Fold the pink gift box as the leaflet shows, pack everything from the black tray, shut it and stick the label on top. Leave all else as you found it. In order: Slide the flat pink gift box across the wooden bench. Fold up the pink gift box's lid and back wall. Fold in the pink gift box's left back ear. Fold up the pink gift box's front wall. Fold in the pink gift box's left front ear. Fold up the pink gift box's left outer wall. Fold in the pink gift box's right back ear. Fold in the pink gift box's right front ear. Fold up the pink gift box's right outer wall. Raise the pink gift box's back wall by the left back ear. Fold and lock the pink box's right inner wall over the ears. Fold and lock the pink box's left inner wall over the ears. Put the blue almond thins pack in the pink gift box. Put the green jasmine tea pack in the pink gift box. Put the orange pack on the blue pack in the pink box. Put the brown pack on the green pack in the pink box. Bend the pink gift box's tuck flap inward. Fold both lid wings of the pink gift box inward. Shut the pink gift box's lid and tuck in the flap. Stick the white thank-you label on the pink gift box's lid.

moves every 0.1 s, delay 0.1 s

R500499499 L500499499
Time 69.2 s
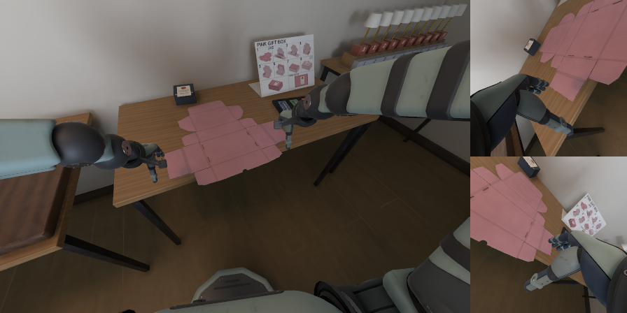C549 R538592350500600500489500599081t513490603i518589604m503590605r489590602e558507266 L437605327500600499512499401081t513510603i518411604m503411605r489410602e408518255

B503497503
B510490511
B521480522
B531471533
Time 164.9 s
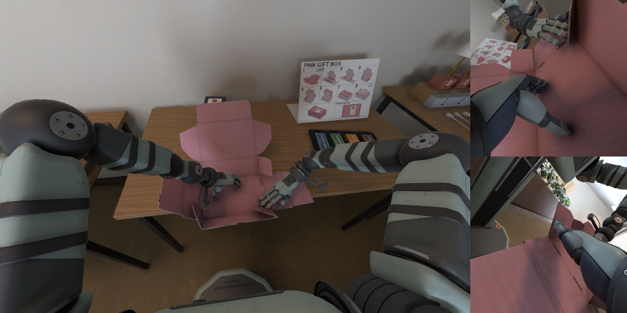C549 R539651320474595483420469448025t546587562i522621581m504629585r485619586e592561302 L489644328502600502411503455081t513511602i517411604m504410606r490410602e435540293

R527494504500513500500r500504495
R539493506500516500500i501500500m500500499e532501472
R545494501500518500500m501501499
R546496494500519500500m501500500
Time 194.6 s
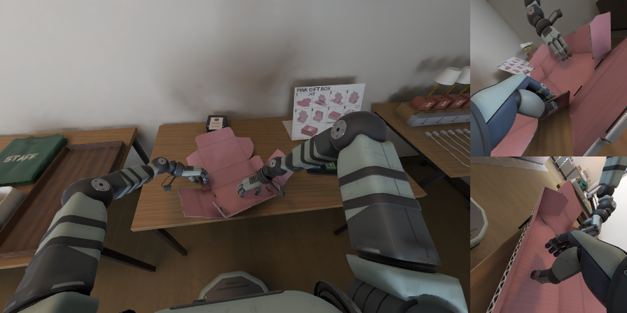C549 R515663335500600500400500491051t512507604i518571605m503570605r490571602e560558312 L462665350538592489410533471000t513469603i517459603m503457605r490453600e413591293

R524455503500503505500 Lt502482492i499510495m500509495
R536463506500505507500
R545470508500506509500 Lt502480491
R549475508500506510500 Lt501481492
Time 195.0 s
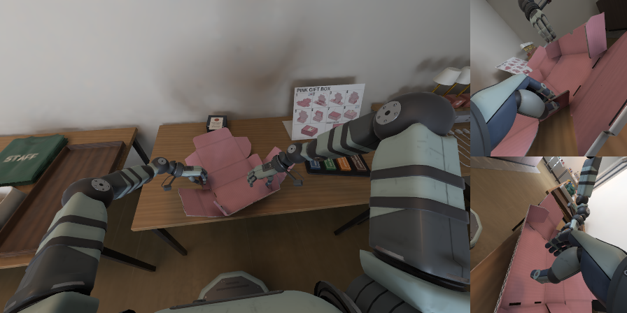C549 R526645337492600501400492496050t512508604i518571605m503570605r490571602e570544305 L462665350538592489410533471000t514469603i518459603m501458605r490453600e413591293

R552481508500506510500
R553487508500506510500 Lt501478490i498511494m503509494
R553496508500505509500 Lt502475488i498513493m503510494r500501500
R553504508500505509500 Lt501476489i498512493
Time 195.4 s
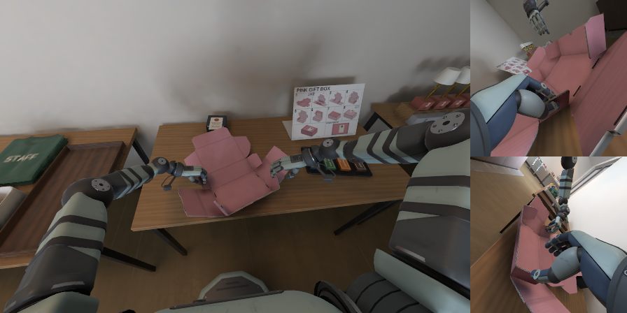C549 R546638341477597502403477505050t512508604i518571605m503570605r490571602e589545297 L461665350538592489410533471000t514469603i519460603m502458605r490452601e413591293

R553510508500504509500 Lt500481492i498510495m502508495r500500501
R552513508501504508500 Lt501478490i499512494m501509494r500501500
R549514507501504508500 Lt502475488i500514493m500510494
R545516506501504508500 Lt503472486i501515492r500502499
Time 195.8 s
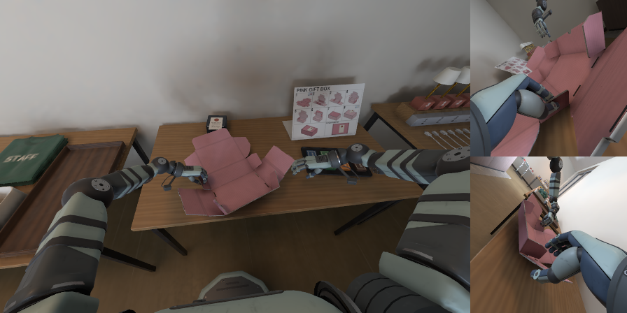C549 R568642345465594504407465511050t512508604i518571605m503570605r490571602e603560291 L461665350537592489410533471000t513469603i515460603m506459604r490453601e413591293

R531523503501503507500e513554488
R513532500501502507500e505551493
R501535499501501508500e498550496 Lm498510494
R497532498501501507500
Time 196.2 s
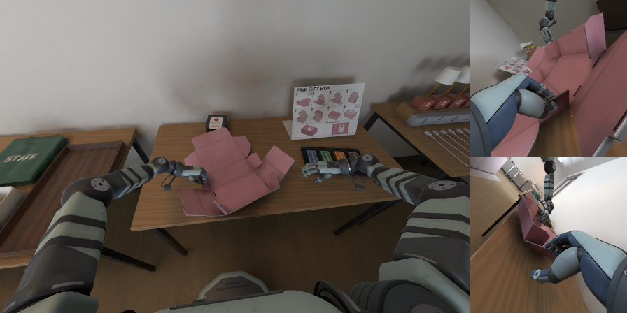C549 R578653347455589506412455513050t512508604i518571605m503570605r490571602e609582287 L461665350537592489410533471000t513469603i517459604m506458604r490455600e412591293

R495525498501501505500
R495513498
hold
hold
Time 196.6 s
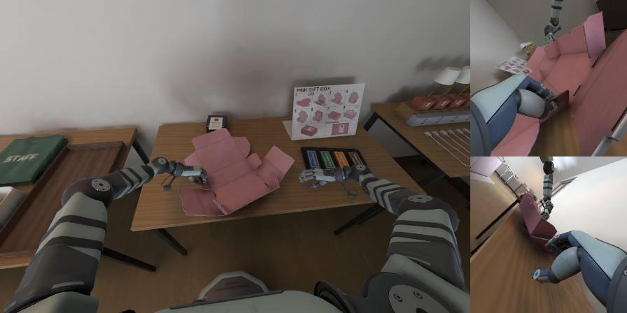C549 R578662346450586508415450513050t512508604i518571605m503570605r490571602e607595285 L461665350538592489410533471000t513469603i517459604m506458604r490455600e413591293

L500500497502504500500
L500500497504507501500
R499499499 L500500497505509501500
L500500498505509501500
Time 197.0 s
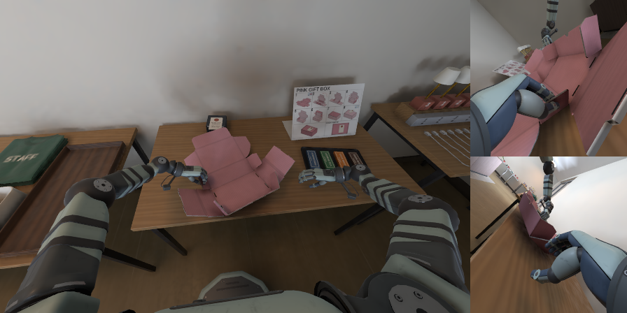C549 R578662347450586508415450513050t512508604i518571605m503570605r490571602e607595286 L461665350536593490408533478000t513469603i517459604m506459604r490455600e414591293

L500500498506509501500
L500500497506509502500
L500500497506509502500
L501499498506509501500
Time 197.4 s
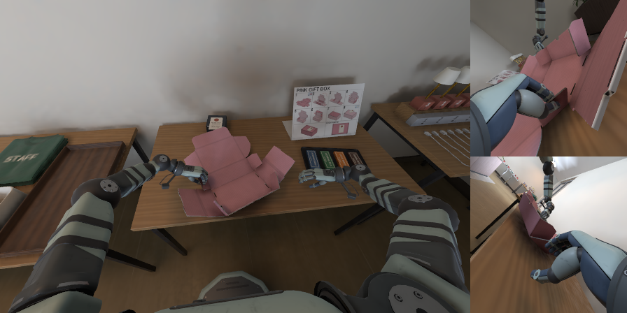C549 R578662347450586508415450514050t512508604i518571605m503570605r490571602e607595286 L461665349533594493406533492000t514469604i517459604m505459604r490455600e416593294

L500500498506509501500i499516491
L500500498507509502500
L500500499507508502500
L500500499507508501500
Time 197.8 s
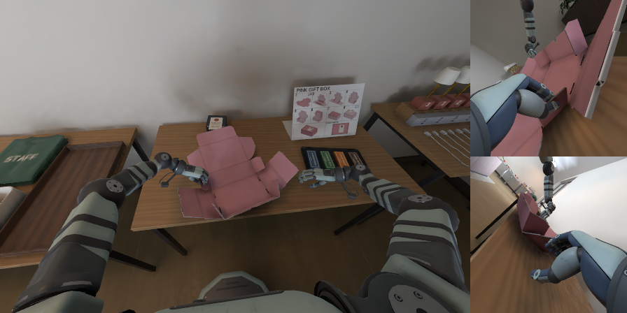C549 R578662347450586508415450513050t512508604i518571605m503570605r490571602e607595286 L461665349531595498405531507000t514469604i517459604m505459604r490455600e418594295

L500500499507508501500
L500500499508508502500
L500500499509507502500
L500500499509506502500
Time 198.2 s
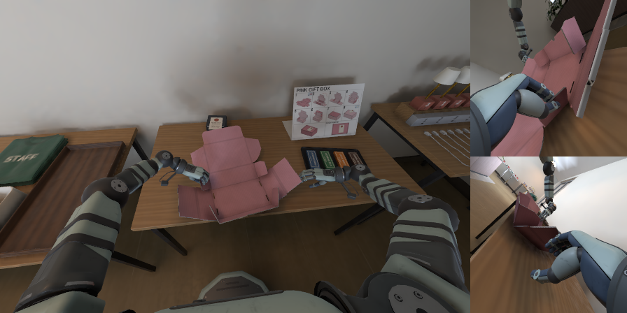C549 R578662347450586508415450513050t512508604i518571605m503570605r490571602e607595286 L461665350530595504406528521000t515469604i517459604m505459604r490455600e420594295

L500500498509504502500
L499500498510502502500
L499501497511501502500
L498501497511500502500
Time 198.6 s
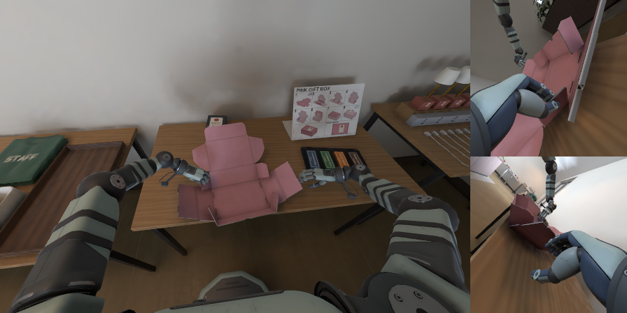C549 R577662347450586508415450513050t512508604i518571605m503570605r490571602e607595286 L461665350528595515407523529000t515469604i517459604m505459604r490455600e420589297

L498502497510498502500
L498502497510497503500
L497503497510496503500
L496504497509496502500
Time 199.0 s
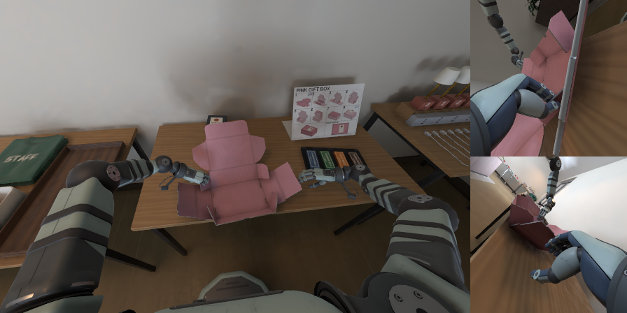C549 R577662347450586508415450513050t512508604i518571605m503570605r490571602e606595286 L461665350525592529406516530000t514469604i517459604m505459604r490455600e420580298

L496503498506497502500t500472486m499509495
hold
hold
Lm502507497
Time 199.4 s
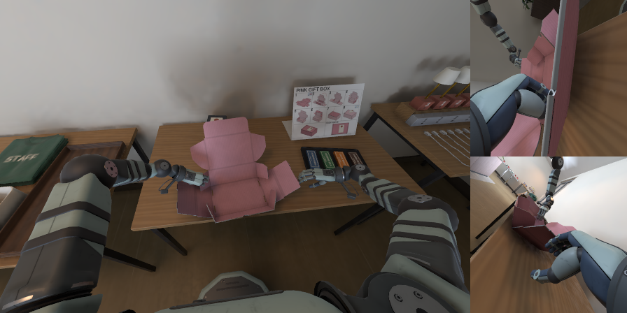C549 R577662347450586508415450513050t512508604i518571605m503570605r490571602e606595286 L460666349523590536405512528000t513469604i517459604m502459604r490455600e421575298

R498499500
R495501508501500501500
R488503515501500502500t500499500i500501500m500502500r500501500 L500502499499499501500i499516490m500509495
R474503509501499506500t500498500r500502500 L503503495497495502500
